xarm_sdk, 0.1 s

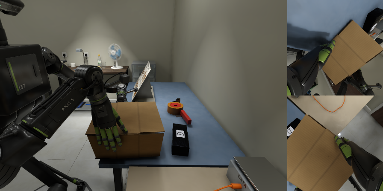R 478 -111 184, 8 74 -67, 19 -67 -72, 28, tips 56 103 76, 27 140 100, 4 153 102, -17 145 98, -41 125 83. L 471 163 111, 1 -95 31, -15 30 94, 27, tips 55 -104 74, 26 -141 101, 4 -151 103, -17 -145 98, -40 -124 84. Base. Camera 587 -629 498, 1 93 -37, 100 -1 0
right.set_servo_cartesian([477.6, -111.1, 184.1, -132.8, -11.3, 4.0])
right.set_gripper_position(251)
right.move_thumb(56.4, 102.9, 75.6)
right.move_index(26.6, 139.7, 100.5)
right.move_middle(3.9, 152.7, 102.4)
right.move_ring(-17.4, 144.6, 97.5)
right.move_little(-40.7, 124.5, 83.3)
left.set_servo_cartesian([471.2, 163.1, 111.4, 71.8, -8.2, 3.3])
left.set_gripper_position(239)
left.move_thumb(55.1, -103.9, 74.3)
left.move_index(26.1, -140.6, 100.6)
left.move_middle(4.0, -151.3, 103.4)
left.move_ring(-17.3, -144.6, 97.9)
left.move_little(-39.6, -124.1, 84.1)
base.move(0.0, 0.0, 0.0)

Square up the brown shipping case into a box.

right.set_servo_cartesian([474.3, -71.8, 184.4, -135.1, -9.9, 4.4])
right.set_gripper_position(218)
right.move_thumb(48.9, 105.2, 76.1)
right.move_index(25.2, 136.8, 103.4)
right.move_middle(3.7, 152.9, 102.2)
right.move_ring(-17.5, 145.2, 97.0)
right.move_little(-39.7, 122.6, 86.2)
left.set_servo_cartesian([470.4, 164.3, 110.8, 68.5, -7.7, 3.3])
left.set_gripper_position(244)
left.move_thumb(55.5, -103.4, 74.9)
left.move_index(26.3, -143.3, 97.1)
left.move_middle(0.2, -151.5, 104.0)
left.move_ring(-17.9, -144.3, 97.9)
left.move_little(-39.9, -125.3, 83.1)
base.move(0.0, 0.1, 0.0)
